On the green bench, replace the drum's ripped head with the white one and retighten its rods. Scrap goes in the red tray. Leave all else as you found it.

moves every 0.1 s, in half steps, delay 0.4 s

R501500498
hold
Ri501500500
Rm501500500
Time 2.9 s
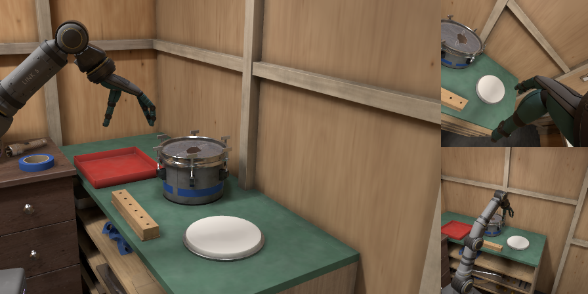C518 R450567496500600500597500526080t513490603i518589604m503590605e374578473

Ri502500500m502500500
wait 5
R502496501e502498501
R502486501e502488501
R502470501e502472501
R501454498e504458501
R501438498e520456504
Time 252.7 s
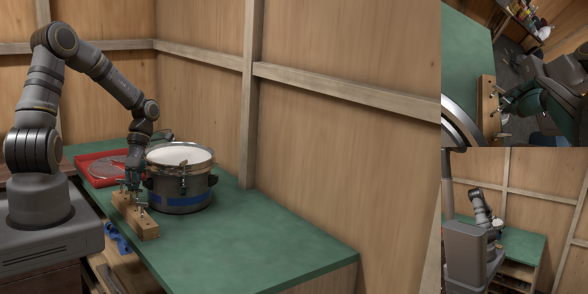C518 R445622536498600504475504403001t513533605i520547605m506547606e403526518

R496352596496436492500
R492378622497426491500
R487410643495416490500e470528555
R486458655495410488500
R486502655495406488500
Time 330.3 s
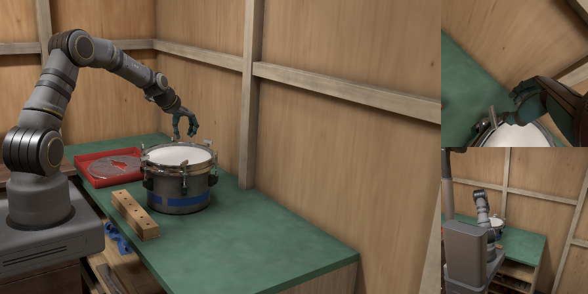C518 R472608604499600510584495554030t513518605i520560605m505561605e412531523

R474500517
R480498523
R487500521
Rt502499500
Rt504500500
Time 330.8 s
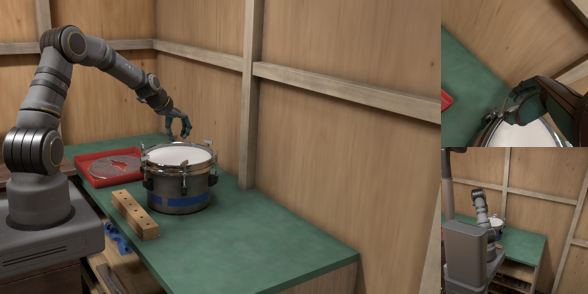C518 R466608603499599510584495554029t511519604i520560605m505561605e408529522

hold
Rt506501500
Rt506502500
R501500498500492500500t504502500
R497500495500480500500t503512498i499496500m500495499
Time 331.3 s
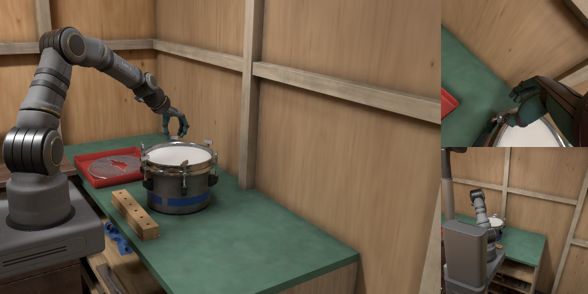C518 R465608605499600510584495554032t510516604i520560605m505561605e407530524

R495500490500468500500t504523494i499491498m500490497
R491500489502460501500t505534487i498485496m500485494
R494500492502472501500t506536482i498484494m500485493
R499498496502498501500t506528485i499490496
R502496501500526500500t505526486i499491497m499484493
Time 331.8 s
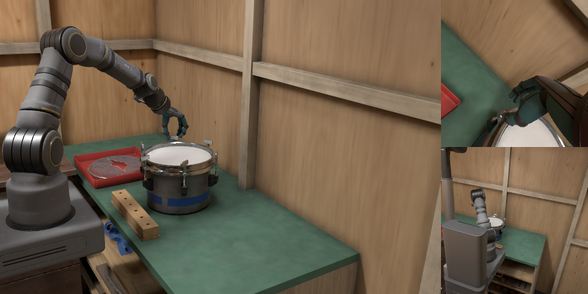C518 R464609605498600509579496561021t511522604i519556604m505556604e409529522

R504496501500542500500t505524487
R504496501501550498500t505521490i499492498m496485495
R504496501501552498500t505517493i500496499m496490497
R504496499501552498500t506510497i501500501m497493498
R507498498500552500500t506505499i501503501m499495498
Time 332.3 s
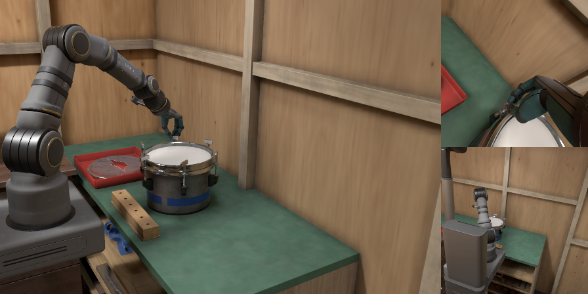C518 R463609604498600509579496562001t510534601i518545602m509550603e409528521

R507498498500552500500t506502500i501505502m499496498
R505500497500552500500t506500501i500505502m499497499
R503500497501552498500t506499501i500504502m499497499
R503500497501552498500t506499500i500503500m499498499
R503500497500552500500t506499500i501503500
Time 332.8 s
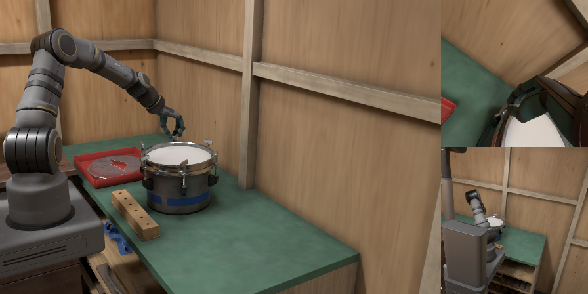C518 R463609604502599510595495531006t509531603i519547603m506553605e400533527

R503500497500550500500t505499500m499498499
R503500497499550502500
R503500497500552500500
R503500497500552500500t507503500i500499500m499496498
R501500496498552499500t505506499i499498500
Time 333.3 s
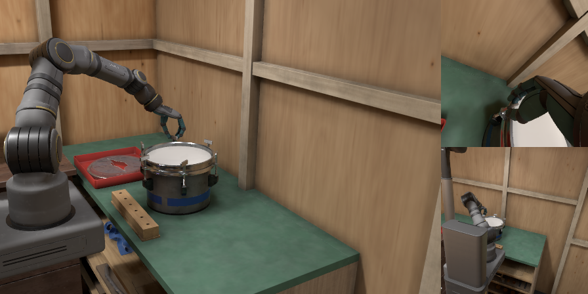C518 R464608605506599509600495497014t508527604i520552605m506555605e397540534

R501500496499544502500t506507499m499495499
hold
Rt507504500m498495499
R500502494t508503500i500501500m498496498
Rt508502500
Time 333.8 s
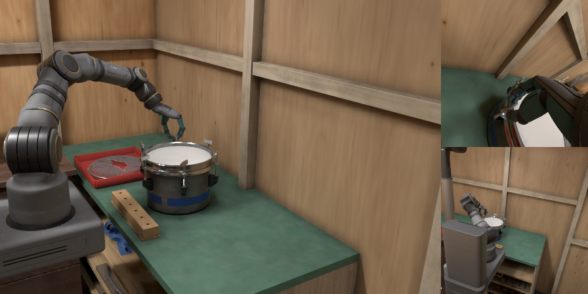C518 R464608605509599507593494464014t506527603i519551605m507556606e399549540

Rt508501500i501501500
Rt508501501m498497499
R501500496500494500500t508499501i500502500m498498499
R501498498500486500500t508497501i500504500m498500499
R501498498500478500500t508495501i500505501m498502500
R501496498500472500500t508495501i500504501
R501496498500470500500t508496501m499502500
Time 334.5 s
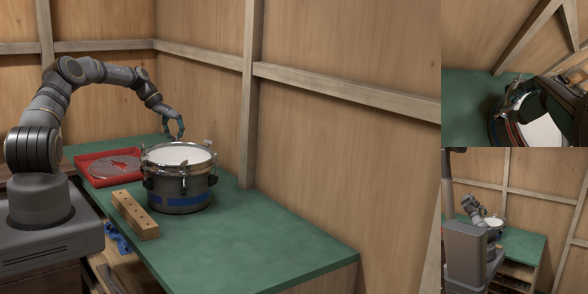C518 R464608605508599507591495459015t505526604i520552605m508556606e400550541

R503490499500472500500t508498500m498501499
R503476499500476500500t506500500
R503462499500480500500
R501464498500486500500t501502500
Rt498502500m501500500
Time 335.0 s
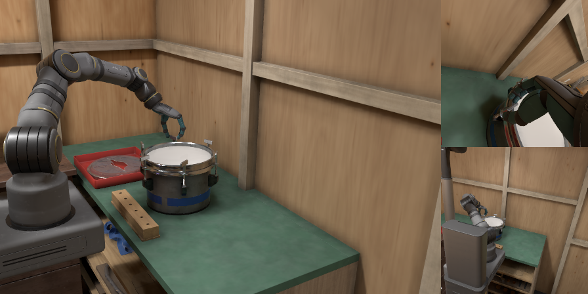C518 R464608605508599508597495476027t513519605i520557606m506559606e398545537

Rt497501500
hold
Rt498500500
hold
R503488499
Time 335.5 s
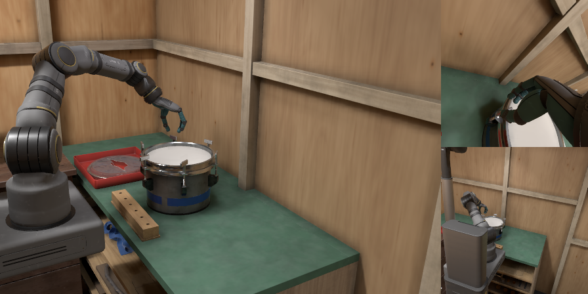C518 R464603605507599508599494485025t514520605i520557606m505559605e397541535

R503468499
R503458497504492499500
R502468494513480500500
R501486492519466500500
R499500489525458502500
R499510491525458502500
R498520493518468502500
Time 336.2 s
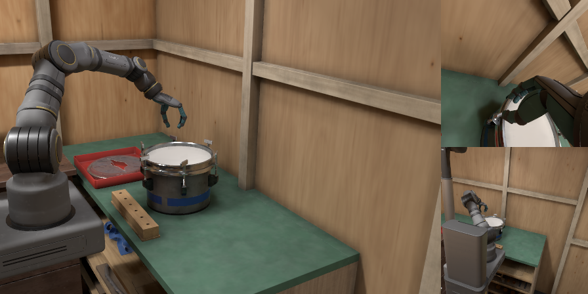C518 R464598605507599511599495489025t513520605i520557606m505559605e397538532

R499522496513480500500
hold
hold
hold
hold
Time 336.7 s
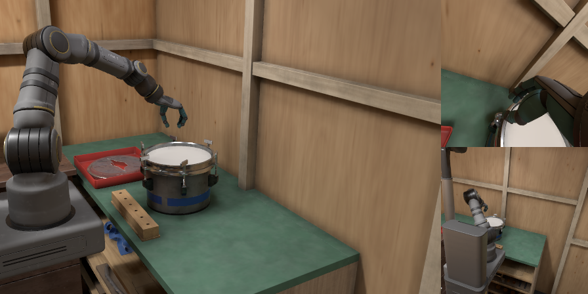C518 R464600604502597525599495512025t513520605i520557606m505559605e397530524

R503524499
R503546499t500503500i500496500m500498501
R501552498t500505500m500496501
R501538498500502500500t500502500i500499500m500498500
R501518498500514500500t501510497i500495498m500495498
R501506498500528500500t500501500i500499500m500498500
